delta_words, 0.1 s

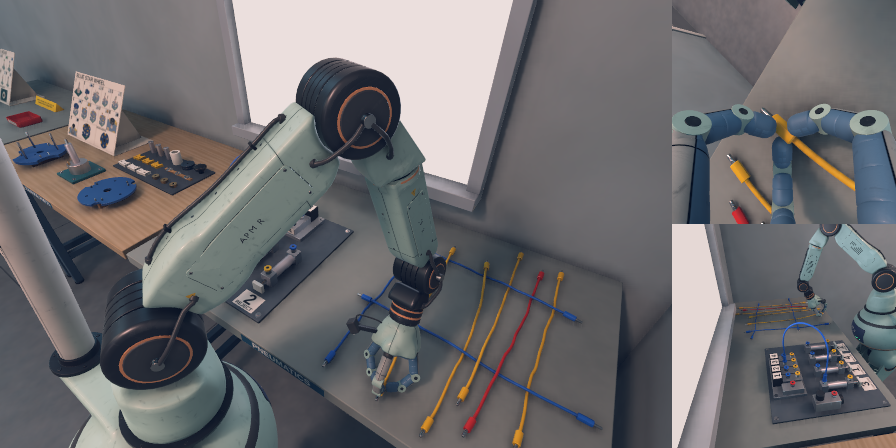R 84 676 359, -27 85 -46, 42 53 74, 13, tips 0 -16 130, 12 5 132, -13 6 132. Base. Camera 693, 0 60 80, 100 1 0

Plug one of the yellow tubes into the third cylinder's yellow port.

R up 22 tipaway 0 close 13t500500500i493498496m507498496 B500500500
